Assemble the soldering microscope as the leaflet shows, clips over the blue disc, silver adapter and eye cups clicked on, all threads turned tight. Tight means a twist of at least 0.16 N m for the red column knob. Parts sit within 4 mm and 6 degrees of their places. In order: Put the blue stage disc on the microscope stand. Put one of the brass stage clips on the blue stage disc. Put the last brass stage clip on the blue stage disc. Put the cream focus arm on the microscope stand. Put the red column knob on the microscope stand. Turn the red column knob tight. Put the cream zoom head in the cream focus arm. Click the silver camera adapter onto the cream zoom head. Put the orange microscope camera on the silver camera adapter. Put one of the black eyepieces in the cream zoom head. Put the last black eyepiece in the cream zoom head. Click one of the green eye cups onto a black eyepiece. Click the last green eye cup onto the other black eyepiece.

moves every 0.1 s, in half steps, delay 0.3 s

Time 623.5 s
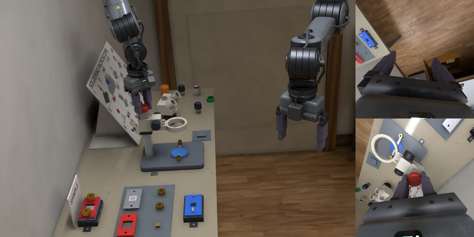C530 R450709629500600500427500431033e430583673 L561684523500600500580500440094e595634607

R500500500500608500500e502522522
R500500500500610500500
R500500500500610500500
R500500500500610500500
R500500500500610500500
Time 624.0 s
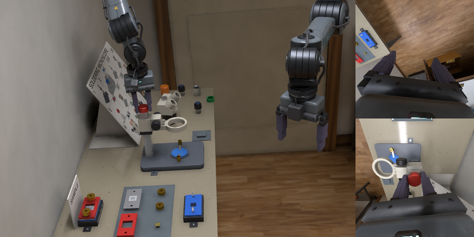C530 R450709629500600500400500496033e430588679 L560684523500600500580500440094e595634607

R500500500500610500500
R500500500500610500500
R500500500500610500500
R500500500500608500500e510518515
R500500500500608500500
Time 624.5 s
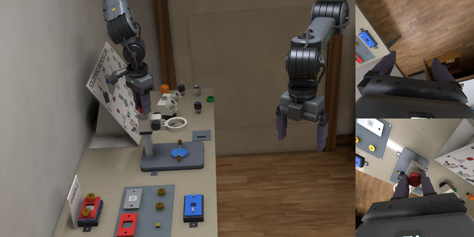C530 R450709629500600500446500584033e432594686 L561684523500600500580500440094e595634607

R500500500500610500500
R500500500500610500500
R500500500500610500500
R501500498500610500500
R501500498500610500500e513520510
